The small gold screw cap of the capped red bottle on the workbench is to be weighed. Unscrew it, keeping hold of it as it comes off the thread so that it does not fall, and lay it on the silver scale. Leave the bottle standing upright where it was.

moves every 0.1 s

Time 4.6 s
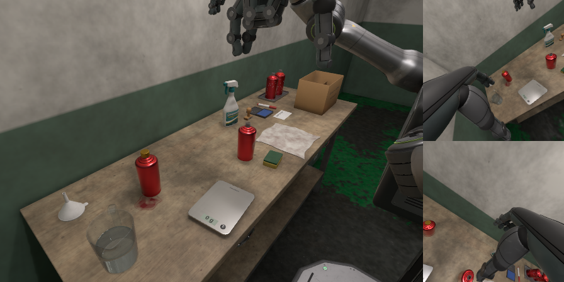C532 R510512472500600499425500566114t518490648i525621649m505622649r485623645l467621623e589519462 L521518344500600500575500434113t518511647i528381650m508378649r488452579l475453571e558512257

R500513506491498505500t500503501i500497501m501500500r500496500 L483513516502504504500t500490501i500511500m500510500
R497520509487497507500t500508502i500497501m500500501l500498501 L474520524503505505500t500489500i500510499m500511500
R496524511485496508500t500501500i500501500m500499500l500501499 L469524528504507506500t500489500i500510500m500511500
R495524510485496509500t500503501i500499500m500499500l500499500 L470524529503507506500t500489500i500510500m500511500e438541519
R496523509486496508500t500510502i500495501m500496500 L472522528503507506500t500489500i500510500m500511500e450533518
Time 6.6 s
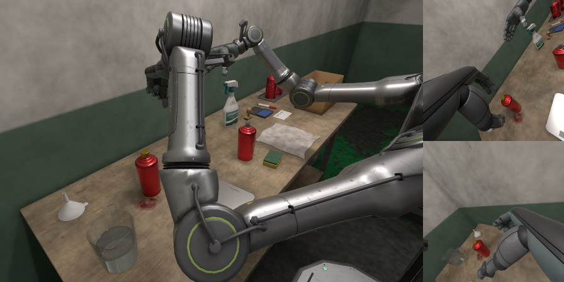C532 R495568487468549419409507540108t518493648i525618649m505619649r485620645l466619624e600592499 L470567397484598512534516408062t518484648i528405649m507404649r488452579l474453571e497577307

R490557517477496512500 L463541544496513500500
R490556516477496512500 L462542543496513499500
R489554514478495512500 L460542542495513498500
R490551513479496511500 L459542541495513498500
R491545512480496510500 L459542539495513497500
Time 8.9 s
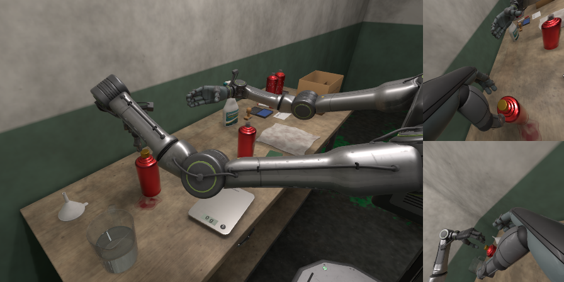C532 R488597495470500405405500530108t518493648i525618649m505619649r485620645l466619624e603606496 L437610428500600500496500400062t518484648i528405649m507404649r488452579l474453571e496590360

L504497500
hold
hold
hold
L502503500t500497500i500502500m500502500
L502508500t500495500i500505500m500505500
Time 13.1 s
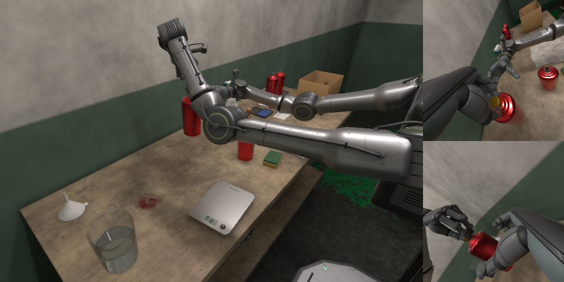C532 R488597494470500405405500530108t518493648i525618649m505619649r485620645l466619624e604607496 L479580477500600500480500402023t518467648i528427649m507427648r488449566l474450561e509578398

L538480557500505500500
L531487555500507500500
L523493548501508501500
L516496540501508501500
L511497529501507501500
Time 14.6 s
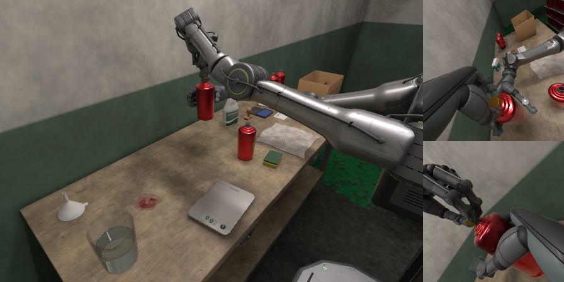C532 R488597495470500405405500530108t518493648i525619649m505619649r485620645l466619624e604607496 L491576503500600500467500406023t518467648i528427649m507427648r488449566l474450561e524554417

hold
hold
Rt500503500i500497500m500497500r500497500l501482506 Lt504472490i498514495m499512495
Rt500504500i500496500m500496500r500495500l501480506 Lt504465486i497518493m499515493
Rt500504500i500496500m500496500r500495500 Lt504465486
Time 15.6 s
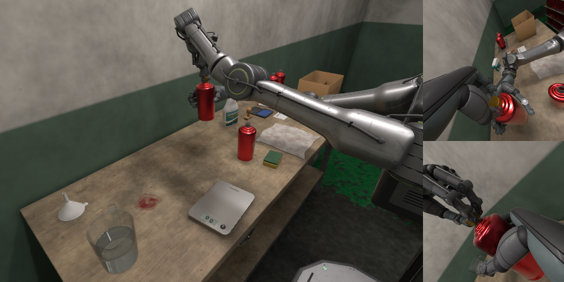C532 R488597495470500405405500530090t518501648i525609649m505609649r485609645l467603630e604607496 L490576503500600500467500406021t518466647i528427650m506427649r488449566l474450561e524554417

Rt500503500i500496500m500495500r500495500
Rt500503500i500496500m500495500r500495500
Rt500503500i500496500m500495500r500495500
Rt500503500i500496500m500495500r500495500
Ri500496500m500495500r500495500
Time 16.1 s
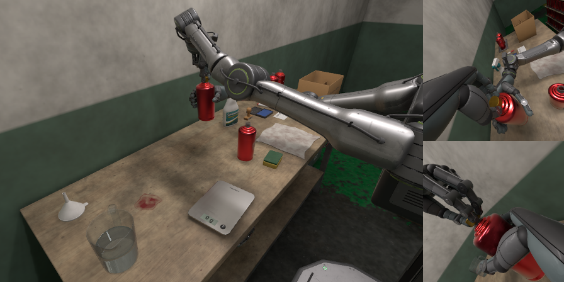C532 R488597495470500405405500530079t518505648i525603649m505601649r485601645l467603630e604607496 L490576503500600500467500406021t518466647i528427650m506427649r488449566l474450561e524554417

Rt500503500i500496500m500495500r500495500
Rt500503500i500496500m500495500r500495500
Ri500496500m500495500r500495500
Rt500503500i500495500m500495500r500495500
Rt500503500i500495500m500495500r500495500
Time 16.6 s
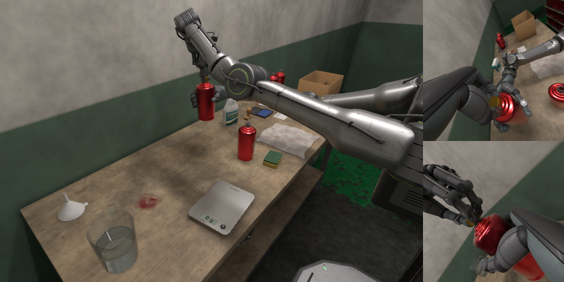C532 R488597495470500405405500530068t518509648i525596649m505594649r485593645l467603630e604607496 L490576503500600500467500406021t518466647i528427650m506427649r488449566l474450561e524554417

Rt500504500i501500500m499494500r500495500
Rt500504500i500501500m499494500r500495500
Rt500504500m500494500r500495500
Rt500499500m500494500r500495500
Rm500494500r500495500
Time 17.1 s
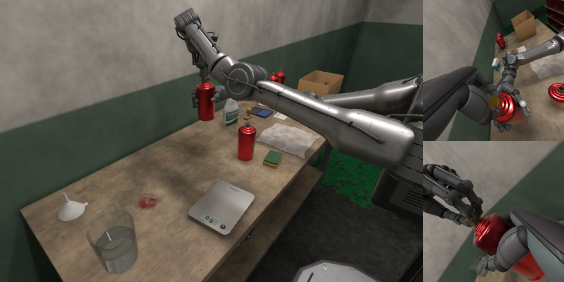C532 R488597495470500405405500530061t518512648i525597649m505585649r485586645l467603630e604607496 L490576503500600500467500406021t518466647i528427650m506427649r488449566l474450561e524554417

Rm500494500r499500500 Lt503465486m501516492
Rm500494500r500501500
Rm500499500r500499500
Rt500515499i500493499m500497498
Rt501530496i500486498m500494497r500496499l500499500
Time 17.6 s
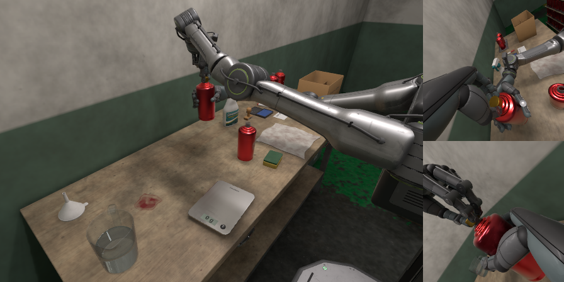C532 R488597495470500405405500530055t518515648i525594649m505581649r485585645l467603630e604607496 L490576503500600500467500406021t518466647i528427650m508427649r488449566l474450561e524554417

Rt502539492i500481497m501489496r500494499l500498500
Rt502532494m501488496r500493498l500497501
Rt502532493i500482498m501483495l500496501 L504497497500499500500
Rr501493498 L504498497500497500500
R503498498500502499500 L504498497500493500500
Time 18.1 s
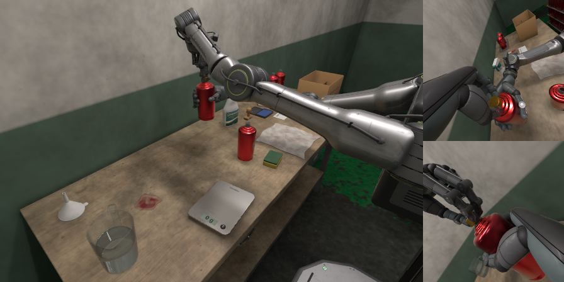C532 R488597495470500405405499530045t519521646i525589648m505579649r485583644l467602630e604607496 L491576503500600500469500405021t518466647i528427650m508427649r488449566l474450561e524555417

R503499498500504499500 L503498497500487500500
R502499498500507499500 L503498497500480500500
R502499498500509500500 L503498497500474501500
R501498498499512500500 L502497498500467501500
R502498499499514501500 L502497498500460501500t510465487m498519491
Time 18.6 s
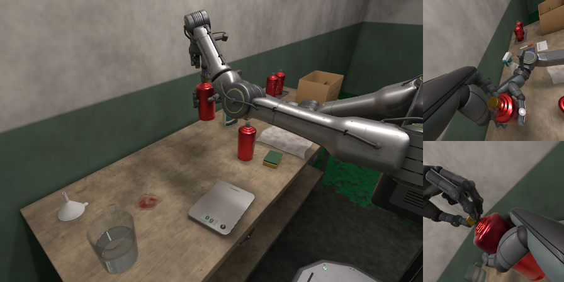C532 R488597494460500408408501540045t520522646i525590648m505578649r485583644l467601630e607615494 L491576503500600500500500400020t509465646i528430649m509424650r488449566l474450561e523568416

R502498499500517501500 L501497498500453500500
R502498500500520501500 L501497498499446500500t517465487i497516493m498521490
R502498500500522501500 L501497498499441500500
R502497501499523501500 L502496499499438501500
R502497501499523501500 L503496500500437501500t508465486i496521492m500518491
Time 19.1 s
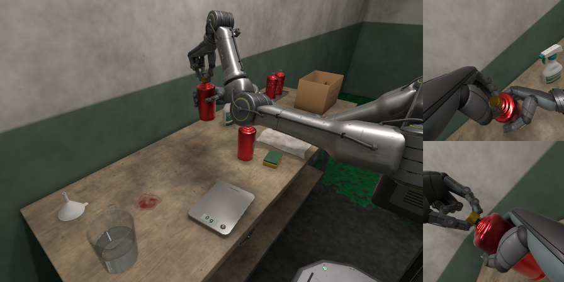C532 R486598496436501423423500564045t519521646i525589648m505578649r485583644l467601630e612630487 L491576502501600500570499429021t520466648i529427650m507427649r488449566l474450561e530577421

R501497500499523501500 L503496500499437501500
R501498500499521501500 L503497499499442502500
R501498500500518501500 L502497498499450502500t503465486m499516492
R500498499500515501500t500531494l501498500 L502497498499457502500
R500498499500513501500 L501497499499463501500
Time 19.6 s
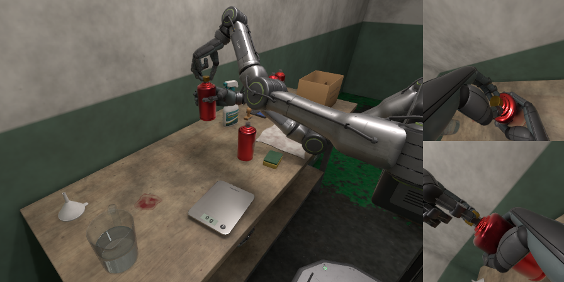C532 R485597497418500442442500582045t519521646i525589648m505578649r485583644l468601630e614638475 L491576503501600500600499495021t521466648i529427650m508428648r488449566l474450561e542568431

R500497499500511501500 L501497498499468501500
R501498499500510500500 L501497498500474501500
L502497497500481501500
R502498498500504501500 Lt503464486i496520492m499515493
hold
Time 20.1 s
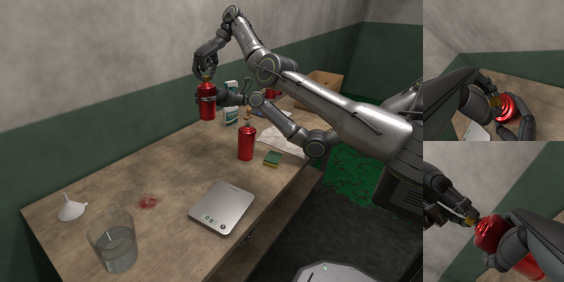C532 R485597498413500451451501587045t519521646i525589648m505578649r485583644l468601630e613640470 L491576503500600500597500526021t519467648i528428650m508428648r488449566l474450561e549552434

hold
hold
hold
Rt499530495m500485494l499498500 L502498496500500500500
hold
hold
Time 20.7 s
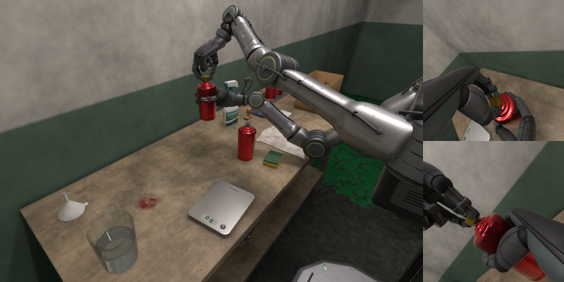C532 R485597498413500451451501587045t519521646i525589648m504578649r485583644l467600630e613640470 L491576503500600500596500527021t519467648i528428650m508427649r488449566l474450561e549551434

Rt499531494l500497500
Rt499529495i499484498 L502499497t503471490i497516494m499513494
R501499498501499500500t499525496i499486498m501486494 L502499497500506500500t501488497i499506498m499505498
R502499498501497500500t498522497i500488499m501487495l500497500 L501499497500511500500t500501500i500499500m500499500
R502499498501494500500t498521498i500489499 L501500497500520500500
R501499497500491501500t498520498m501488495r500496499 L500500497500527500500i500499500m501499500
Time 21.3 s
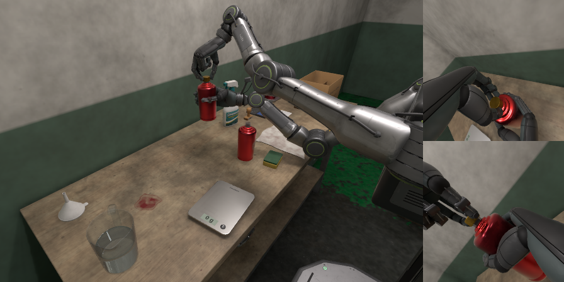C532 R485597498414500448448501586046t518520647i525589648m504578649r485582644l467597629e613640471 L491576503500600500599500514026t519470648i528427650m508426649r488449566l474450561e547557434

R501498497500488501500t499520498i500490499l500497500 L501500497500533500500t500499500i500499500m500499500
R502498498501484500500 L502500497500543499500t500501500i500497500m500498500
R503497498501480500500t500520498i500491499m501489495 L502500497500553499500t499504500i500493500m500493500r500501502l500501502
R504497498501477500500l500497501 L502500497500563499500t499507500i500489500m500490500r500504504l501503504
R504496498500475500500i500492500 L501500497500569500500t499507500i500489500m500490500r500502507l501502506
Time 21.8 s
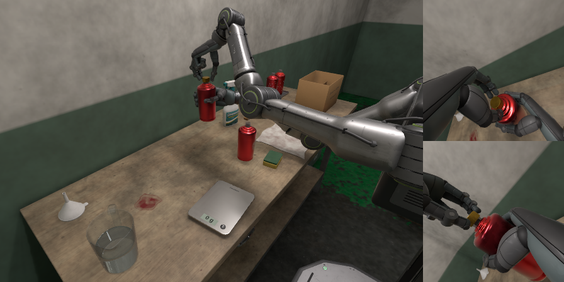C532 R486598496429500429429500571047t517519647i524589648m504578649r485582644l467597629e614635481 L491576503500600499586500450040t519475648i528418650m508417649r488452569l474453563e537574427

R504496498500475500500t500519498 L501500498501570500500t499503500r500501504l501501503
R505495499501476500500l500498500 L501499498501569499500r500500503l500500502
R505495499501477500500 L502499498501563499500r500500502l500500502
R505495499501479500500 L502498498501557499500t500499500
R505495499501481500500 L503498498502551499500r500500502
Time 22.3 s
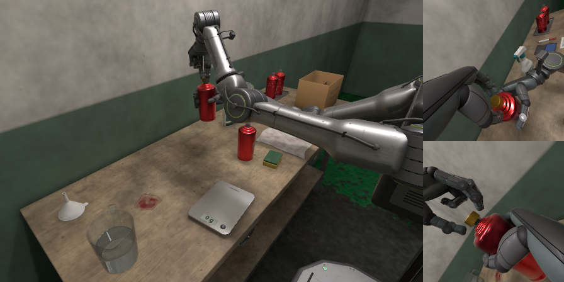C532 R488598495456499410410500544047t517519647i524590648m504578649r485582644l467597629e610622492 L491576502498600498515499401046t518476648i528413650m508413649r488452574l474453568e525572418

R504495499501484500500 L502498498502545498500r500500502l501500502
R504496499501487500500 L502498498502539498500r500500502
R504496499501490500500 L502498498501529498500r500500503l500500502
L503498498501518499500l500500502
hold
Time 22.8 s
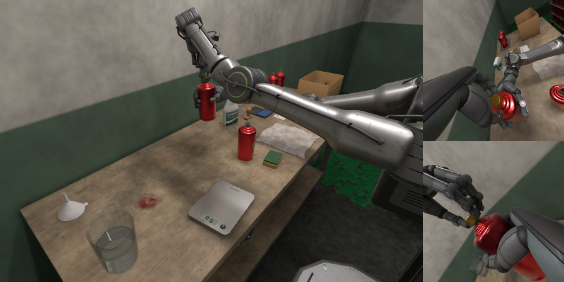C532 R489597495470499405405500530047t517519647i524590648m504578649r485582644l467597629e605609496 L490576503500600500470500405045t518476648i528413650m508413649r488452578l474453570e524556417

hold
Rt501519498i500490499
hold
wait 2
R502497498 L504500496
hold
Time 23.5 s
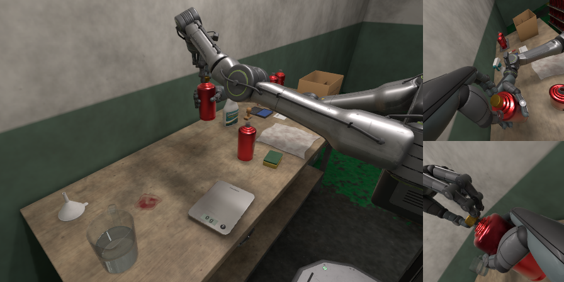C532 R489597495470500405405500530047t518519647i524590648m504578649r485582644l467597629e605608497 L491576503500600500469500405045t518476648i528413650m508413649r488452578l474453571e524555417

R502496498
hold
hold
hold
hold
R502498497t502519498i500491499l499498501 L503499497500501500500t500497500i500505500m500503500
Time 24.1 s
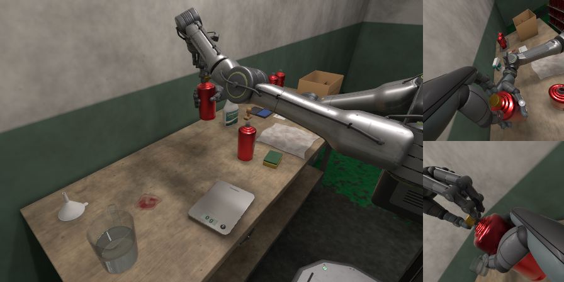C532 R489597495470500405405500530047t518519647i524590648m504578649r485582644l467597629e605608497 L491576502500600500469500405045t518476648i528413650m508413649r488452578l474453571e524556416

R501498495 L503499497500502500500t500494500i500507500m500505500
hold
Rl500499500 Lt500495500i500507500m500505500
Lt500496500i500507500m500505500
Lt500496500i500507500m500505500
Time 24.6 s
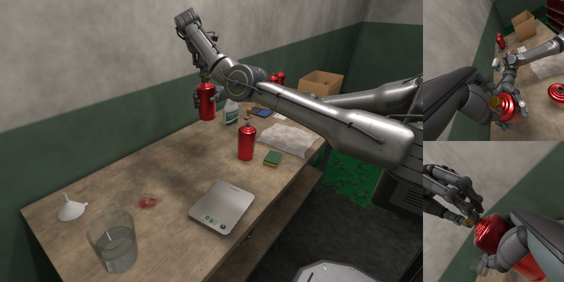C532 R489597494470500405405500530047t519519647i524589648m504578649r485582644l467597630e605608496 L491576502500600500467500405032t518469648i528421650m508419649r488452578l474453571e524555417

Lt500495500i500507499m500505500
L503500497500499500500t499500500i500502499m500505500
R502498498500502500500 L503499497500492500500m500505500
R502498498500506500500t500519499 L503499497500483500500t500493498i499505499m499502499
R501498498500510500500 L503499497500473500500t502483496i499509498m499504497r500500497l501500498
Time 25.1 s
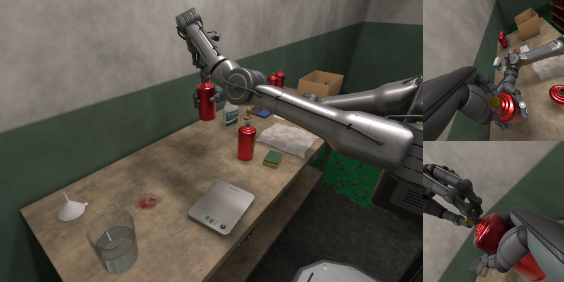C532 R489597494468499405405500532047t519519647i524589648m504578649r485582644l467597630e605610496 L491576502500600500474500403026t517469648i529426649m508425650r488452578l474453571e523559416

R501498499501513500500 L502500497500465500500t503476493i498511497m499508496l501500497
R501497499501514500500 L502499498500460501500t504475493i498513496m500511496r500500496
R501497499500517500500 L503498499500453501500t504477493m500511496r500500497l501499497
R500497499500519500500 L503498499500446501500r500500497l501499497
R500497500500521501500 L503498499500440500500i497513496r500500497
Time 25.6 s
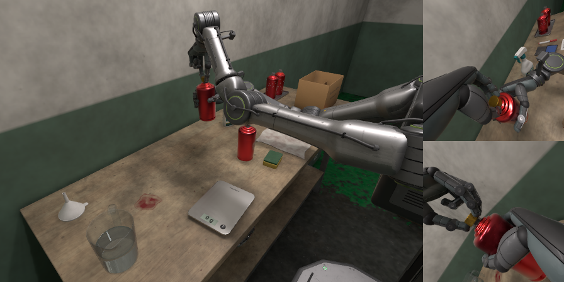C532 R487597495450500414414501550048t518517647i524589648m504578649r485582644l467597630e611624491 L491576502500600500531500405022t517465648i530427650m508424649r488452573l475452566e525575418

R499497500500523501500 L502498499500437500500r500499497l500500497
R499497500500523501500t501521498i500493500 L502498499500435501500
R499497500500523500500 L502498499499434501500m499512495r500499497l500500497
R500497500500521500500 L502498499499439501500
R500497500500519500500 L502498499499447501500t504478493r499499497l500499498
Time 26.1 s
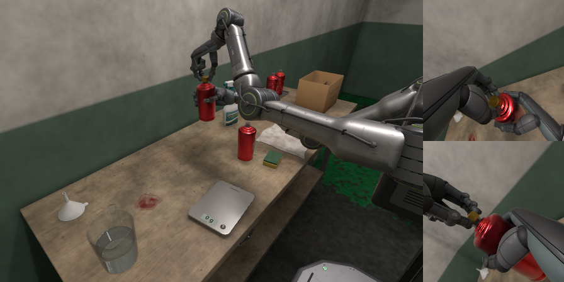C532 R485597496427500431431500573049t518517647i525590649m504578649r485582644l467597630e613636479 L491576502501600501590499457022t517465648i529427650m507424649r489451570l475452563e538574428

R500497500500517500500 L502498498499454502500
R499497500500514500500 L502499498498460502500
R499497499500512500500 L502499497499467501500r500498499l500499499
R500497499500509500500 L502499497499474501500
R501497499500506500500 L502499497500484500500
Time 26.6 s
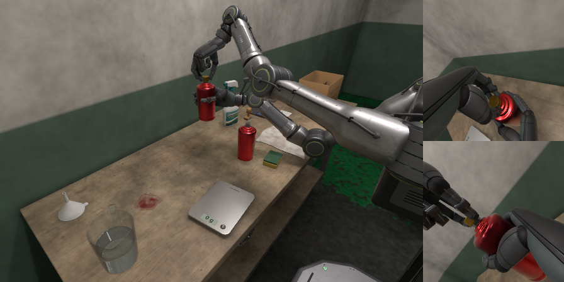C532 R484597498414500450450500586048t517518647i525590649m504578649r485582644l467597630e613640470 L491576503500600500598500519022t518465648i529427650m507425649r488449567l474450561e547558434

hold
L502499497500497500500t503484496i497510496m500507497r500500499
hold
hold
Li498510497
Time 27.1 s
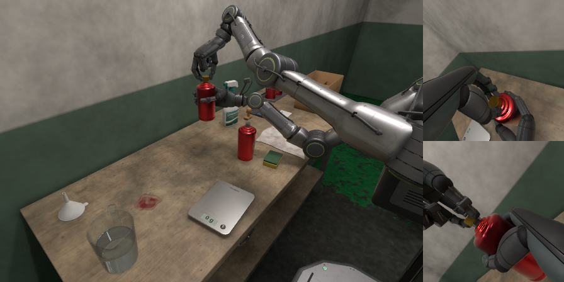C532 R484597498412499452452500588048t518518647i524590649m504578649r485582644l467597630e612640469 L491576503501600500597500526022t518466648i528427649m507425648r488449566l474450560e549552434

hold
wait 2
R500498499 L502500495
hold
hold
R500498499 Lt502483495i498512496
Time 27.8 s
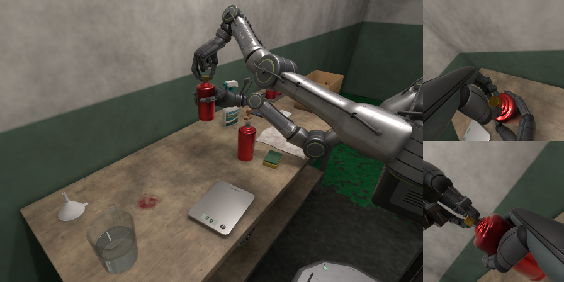C532 R484597498412499452452499588048t517518647i524590649m504578649r485582644l467598630e612640469 L491576502500600500597500526022t518466648i529427650m507425648r488449566l474450560e548553434

Rt503521498i500491499m501488495 Lt502480494i498513496m500509497
Lt502478493i497514495
Lm500510496
R501498499500499499500 L502499497500503500500t501490497i499506498m500505498
R501498499500497499500 L502499496500508500500t500501500i501500500m500500499
R501498499500494499500 L502499497500517500500i500499500m500499500
R501498498500490499500 L502500497500526500500t500501500
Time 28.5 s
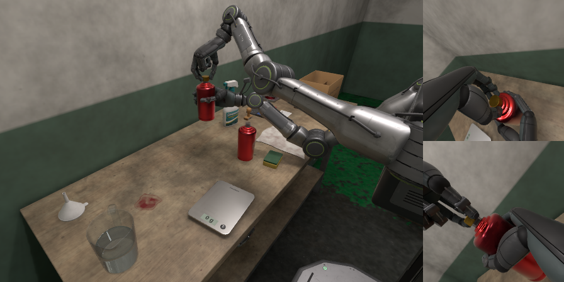C532 R484597498413499450450499587048t518518647i525589648m505578649r485582644l467597630e612640470 L491576502500600500598500519025t519467648i530425650m507424648r488449566l474450560e547558434

R502498497500487499500 L502500497500534500500i499500500m500499500
R502498497500483499500 L502500497500545500500t499501500i500500499m500498500
R503498497500480499500 L502499497500554500500t499505500i500496499m500494500r500501501l500501501
R503497497500477499500 L501499497500563500500t499508500i499490499m500491500r500502505l500502504
R504497497500476499500 L501498497501568500500t500508500i499487499m500489500
